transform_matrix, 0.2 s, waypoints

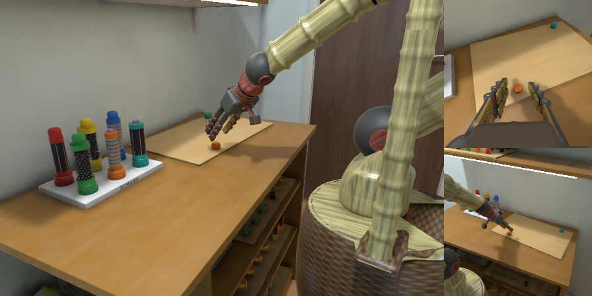R 500 10 76, 64 -19 -75, -27 -96 1, 49. Camera -102 790 390, 57 -74 -36, -80 -60 -1
matrix: 0.720 -0.272 0.638 0.500 -0.198 -0.962 -0.187 0.010 0.665 0.008 -0.747 0.076; gripper: 0.049

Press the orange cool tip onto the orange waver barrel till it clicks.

matrix: 0.720 -0.272 0.638 0.504 -0.198 -0.962 -0.187 0.009 0.665 0.009 -0.747 0.065
